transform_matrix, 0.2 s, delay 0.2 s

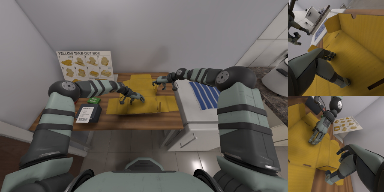R 620 -106 113, 9 14 -99, 39 91 16, 40, tips 13 4 97, 13 76 98, 5 37 62, -8 34 56. L 552 54 13, -1 -3 -100, -17 99 -3, 81, tips 13 7 103, 18 -89 104, 3 -90 105, -11 -90 102. Base. Head 0 52. Camera 127 1 634, 62 0 -78, 0 -100 0
right matrix: -0.916 0.392 0.085 0.620 0.400 0.905 0.141 -0.106 -0.022 0.164 -0.986 0.113; gripper: 0.040; thumb: 0.013 0.004 0.097; index: 0.013 0.076 0.098; middle: 0.005 0.037 0.062; ring: -0.008 0.034 0.056
left matrix: -0.986 -0.166 -0.011 0.552 -0.166 0.986 -0.027 0.054 0.015 -0.025 -1.000 0.013; gripper: 0.081; thumb: 0.013 0.007 0.103; index: 0.018 -0.089 0.104; middle: 0.003 -0.090 0.105; ring: -0.011 -0.090 0.102
base: 0.000 0.000 0.000
head: -0.001 0.900

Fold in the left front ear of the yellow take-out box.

right matrix: -0.929 0.366 0.057 0.612 0.370 0.920 0.127 -0.106 -0.006 0.139 -0.990 0.116; gripper: 0.048; thumb: 0.013 -0.002 0.103; index: 0.013 0.081 0.104; ring: -0.009 0.034 0.056
left matrix: -0.986 -0.165 -0.031 0.549 -0.165 0.986 -0.004 0.055 0.031 0.001 -1.000 0.000; thumb: 0.011 0.006 0.103; middle: 0.003 -0.090 0.106
head: -0.002 0.897
